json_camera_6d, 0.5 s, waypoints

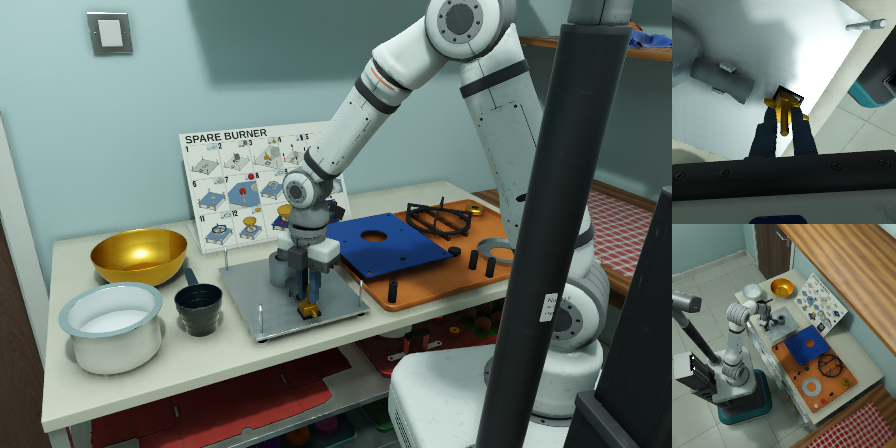R -53 135 946, -2 90 43, 85 24 -47, 14. Base. Camera 585, 3 -91 -42
{"arm": {"position": [-0.053, 0.135, 0.946], "rotation": [0.524, -0.355, 0.775, 0.852, 0.235, -0.468], "gripper": 0.014}, "base": [0.000, 0.000, 0.000]}

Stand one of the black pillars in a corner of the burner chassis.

{"arm": {"position": [-0.052, 0.126, 0.942], "rotation": [0.523, -0.354, 0.775, 0.852, 0.235, -0.467], "gripper": 0.026}, "base": [0.000, 0.000, 0.000]}
